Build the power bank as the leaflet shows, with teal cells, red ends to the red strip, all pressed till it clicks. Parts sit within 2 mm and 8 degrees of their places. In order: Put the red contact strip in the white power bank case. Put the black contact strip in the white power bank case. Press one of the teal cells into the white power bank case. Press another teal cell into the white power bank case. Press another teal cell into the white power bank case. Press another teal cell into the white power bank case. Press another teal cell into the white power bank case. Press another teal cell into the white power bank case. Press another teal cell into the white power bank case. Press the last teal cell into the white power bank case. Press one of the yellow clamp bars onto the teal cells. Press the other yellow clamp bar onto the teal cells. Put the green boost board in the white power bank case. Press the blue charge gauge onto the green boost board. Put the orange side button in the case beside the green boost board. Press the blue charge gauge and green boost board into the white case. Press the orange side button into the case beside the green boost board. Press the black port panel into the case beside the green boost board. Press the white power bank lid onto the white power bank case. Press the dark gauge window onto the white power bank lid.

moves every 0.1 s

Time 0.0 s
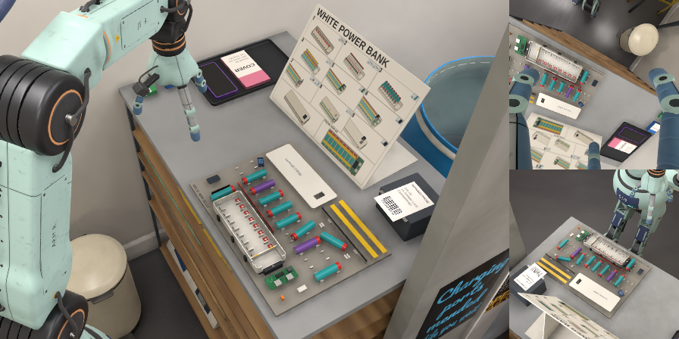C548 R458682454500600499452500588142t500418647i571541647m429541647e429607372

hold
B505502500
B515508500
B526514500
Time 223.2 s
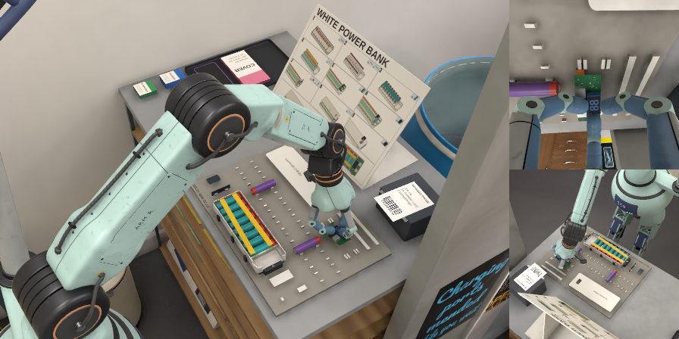C548 R544755431522594476598479505015t500483633i515509633m489506633e479639403

hold
hold
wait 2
R500499500
hold
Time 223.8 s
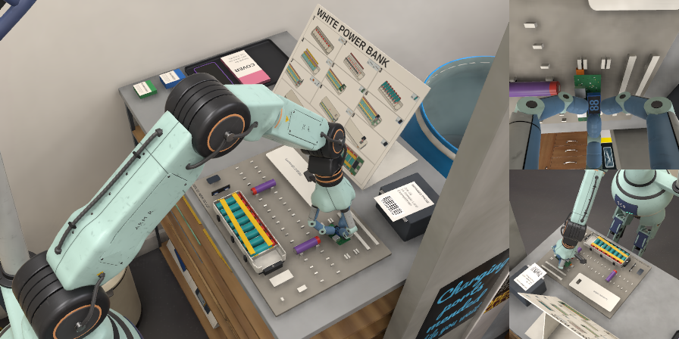C548 R544754431522594476598479505015t500483633i515509633m489506633e479639403

hold
R500500501
hold
hold
R499500500
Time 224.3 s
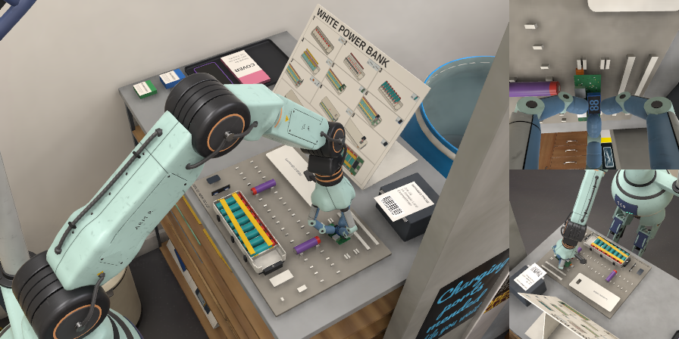C548 R544754431522594476598479505015t500483633i515509633m489506633e478639403

hold
hold
hold
R502500497
R503501495
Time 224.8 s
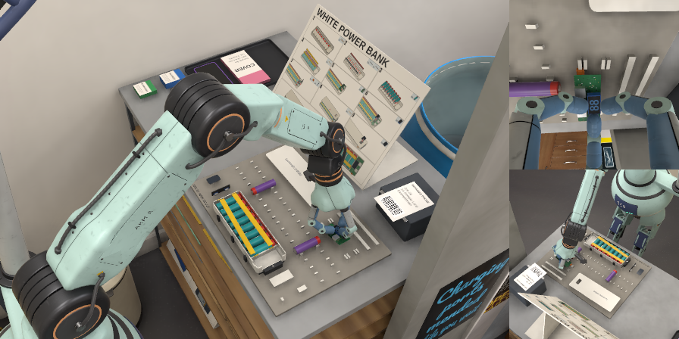C548 R544754431522594476598479505015t500483633i515509633m489506633e479639403

R502504496
R501506499i492490492m504498497
R500504501
R499501502
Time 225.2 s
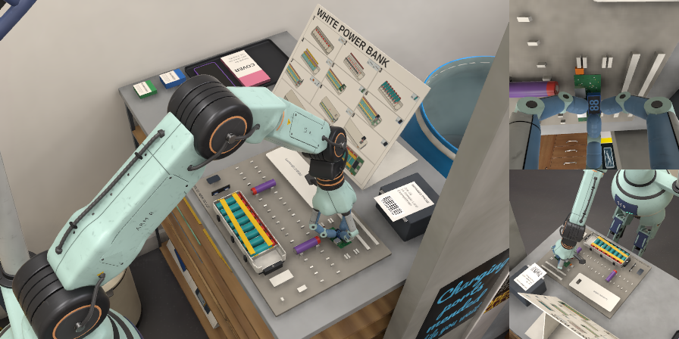C548 R544756430522594476598479505015t500483633i515508632m489506633e479640403

hold
R499500502
hold
hold
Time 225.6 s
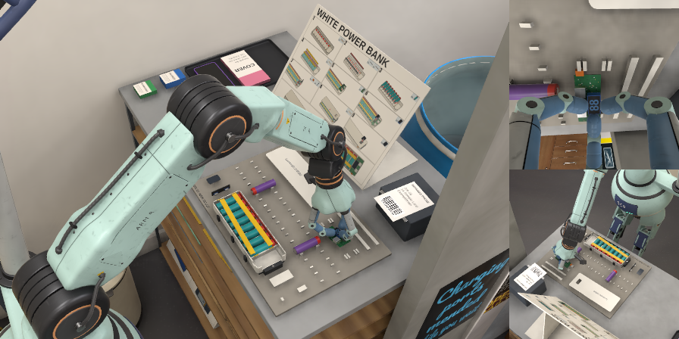C548 R544756431522594476598479505015t500483633i515508632m489506633e479640403

hold
hold
hold
R500499500
hold
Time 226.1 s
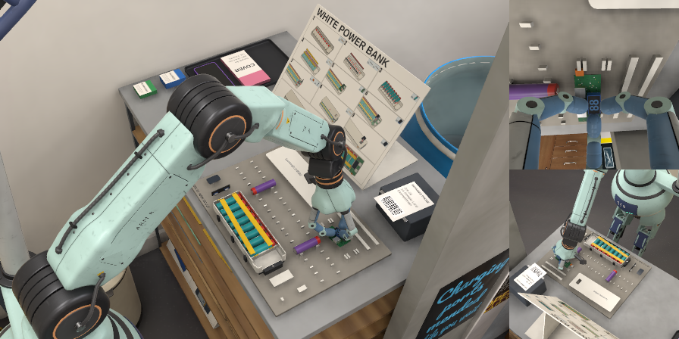C548 R544756431522594476598479505015t500483633i515508632m489506633e479640403

R500498500
hold
R500498500
hold
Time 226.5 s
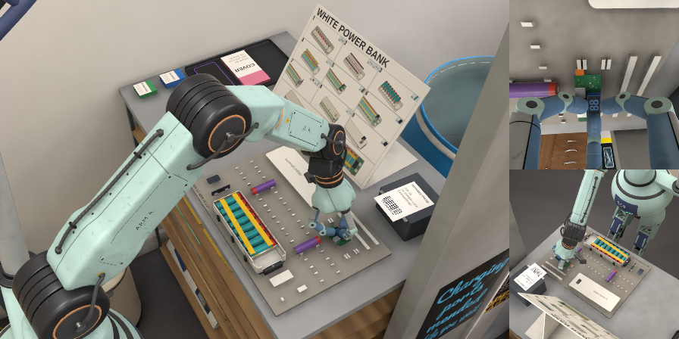C548 R544755431522594476598479505015t500483633i515508632m489506633e479640403

hold
hold
R499499500
hold
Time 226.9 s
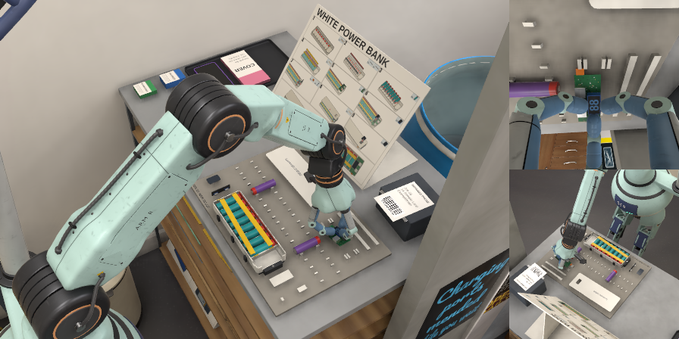C548 R544755431522594476598479505015t500483633i515508632m489506633e479640403

R500499501
hold
hold
Rm503498498
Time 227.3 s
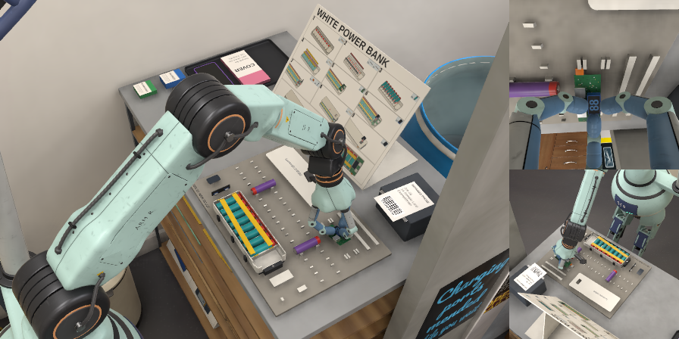C548 R544755431522594476598479505015t500483633i515508632m489506633e479640403

hold
hold
hold
hold
R499499500
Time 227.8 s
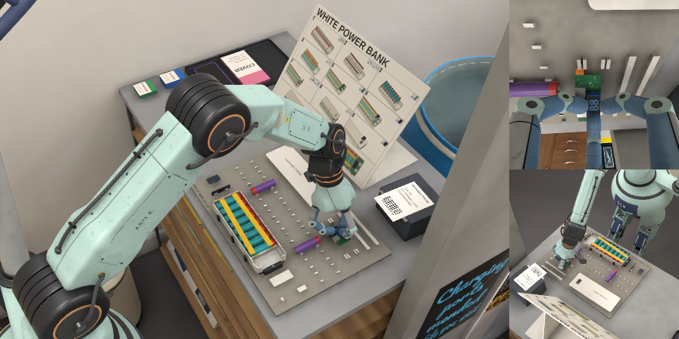C548 R544755431522594476598479505015t500483633i515508632m489506633e479640403

hold
hold
R500500501
hold
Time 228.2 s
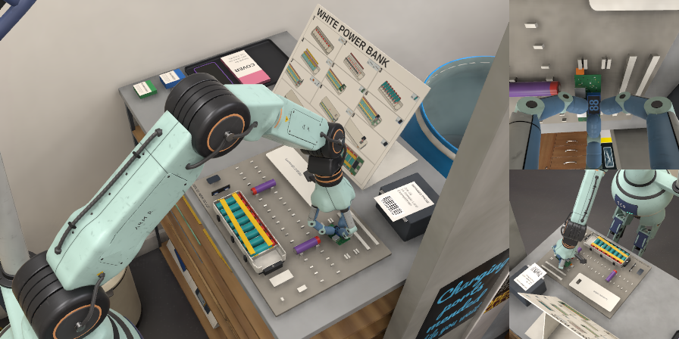C548 R544754431522594476598479505015t500483633i515508632m489506633e478639403

hold
hold
hold
hold
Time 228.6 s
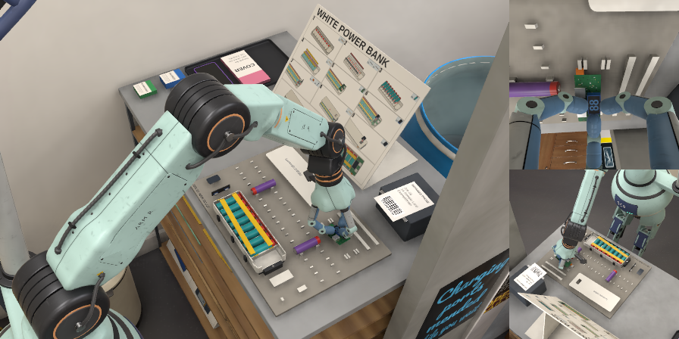C548 R544754431522595476598479505015t500483633i515508632m489506633e478639403

hold
hold
hold
hold
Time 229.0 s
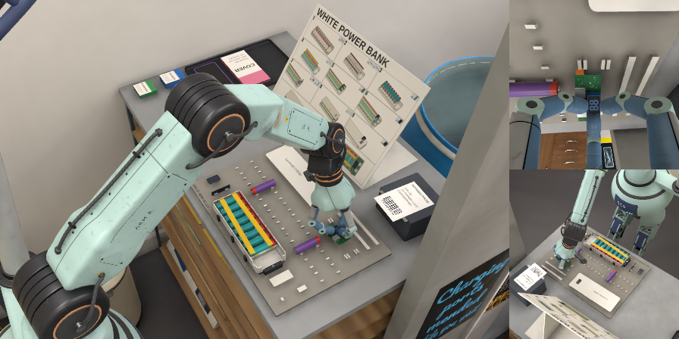C548 R544754431522595476598479505015t500483633i515508632m489506633e478639403

hold
R500500501
hold
hold
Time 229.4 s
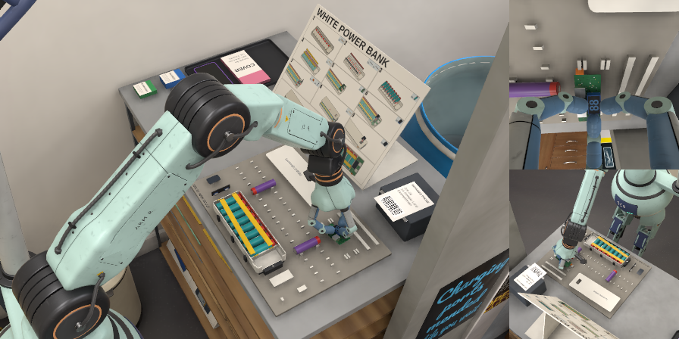C548 R544754431522595476598479505015t500483633i515508632m489506633e478640403

R500500500
hold
hold
hold
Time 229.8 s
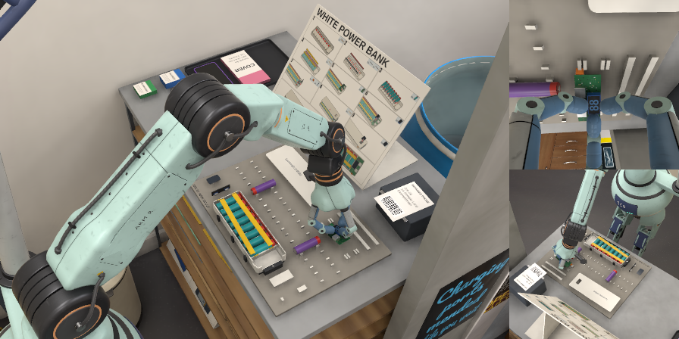C548 R544754431522595476598479505015t500483633i515508632m489506633e478639403

hold
Ri492491493
R499500501
hold
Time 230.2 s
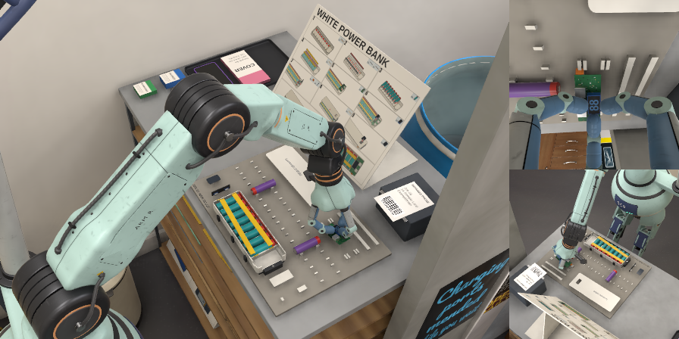C548 R543754431522595476598479505015t500483633i515508632m489506633e478639403

hold
hold
hold
hold
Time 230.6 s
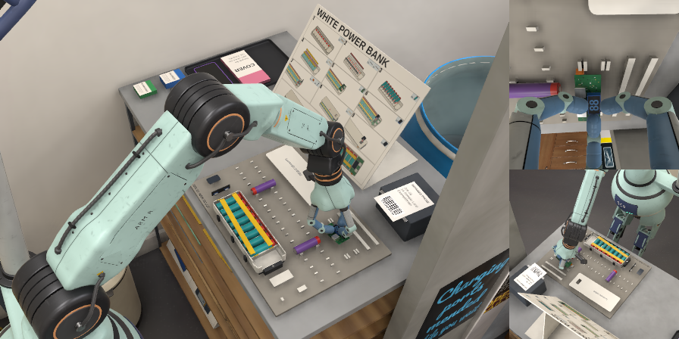C548 R543754431522595476598479505015t500483633i515508632m489506633e478639403

hold
hold
hold
hold
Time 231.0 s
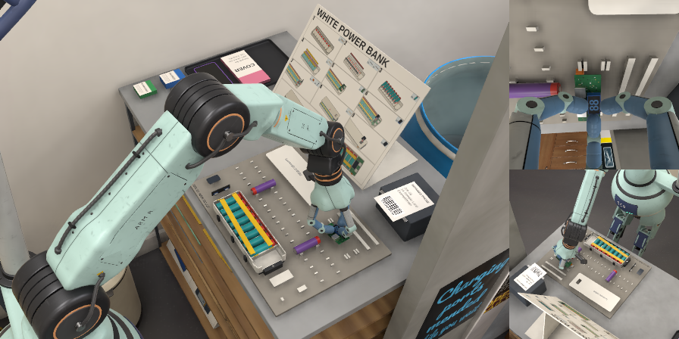C548 R543754431522595476598479505015t500483633i515508632m489506633e478639403

hold
hold
R500499500
hold
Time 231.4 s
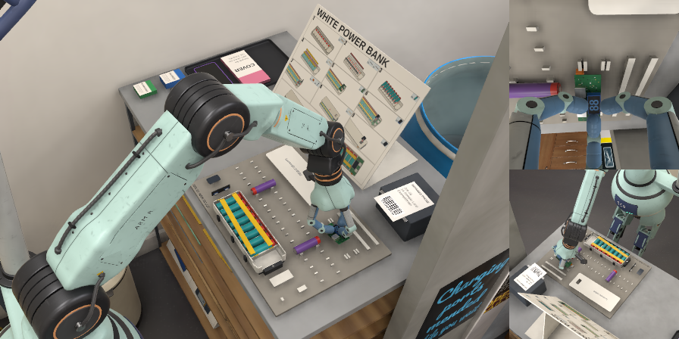C548 R543754431522595476598479505015t500483633i515508632m489506633e478639403

R500498500
R501496498
R502494497
R502496497
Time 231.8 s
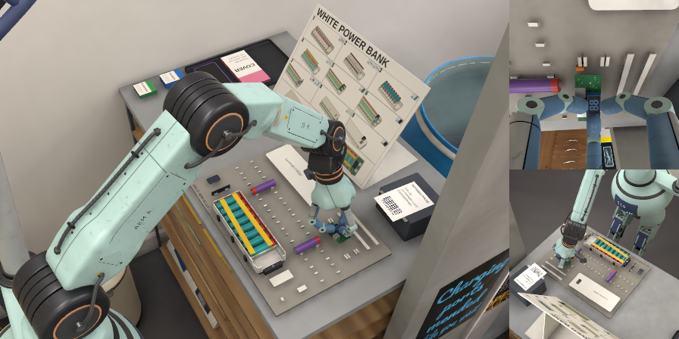C548 R544753431522595476598479505015t500483633i515508632m489506633e478638403

hold
R500500500
hold
R500500501
R504502507498501500500
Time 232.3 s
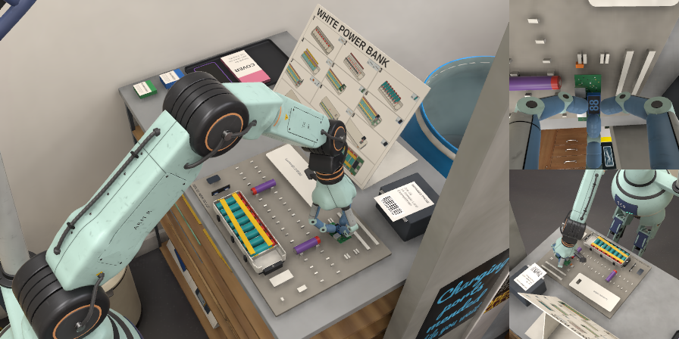C548 R544752431522594476598479505015t500483633i515508632m489506633e478638402

R507504512495501500500
R505506509
R502506504
R500505500500500500500
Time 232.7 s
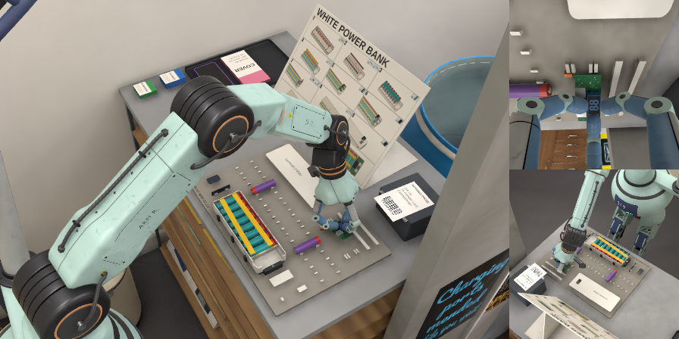C548 R546754434522593471598479505015t500483633i514508632m489506633e480643406

R499504500
R498502499t500509494i493491494
R497501498
R496500497
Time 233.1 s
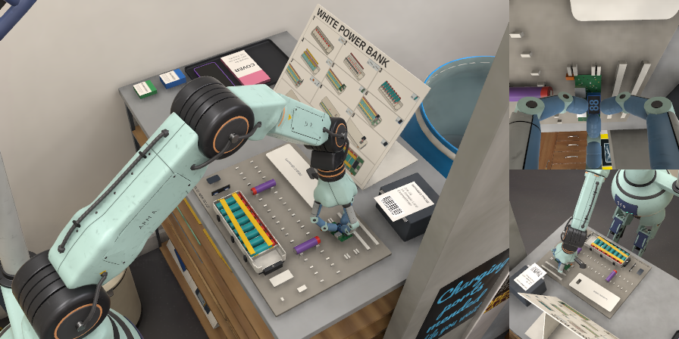C548 R545756433522593471598479505015t500483633i515508632m489506633e480643406

R495500497
R495500498
R495500497
R496500497
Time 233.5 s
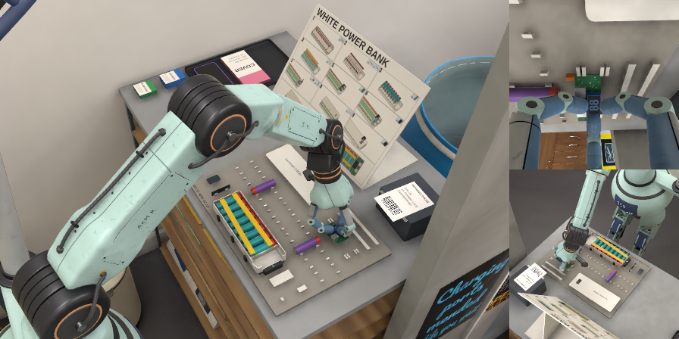C548 R543756432522593471598479505015t500483633i515508632m489506633e479642405

R497499498
R499499500
R501498501
R503494500
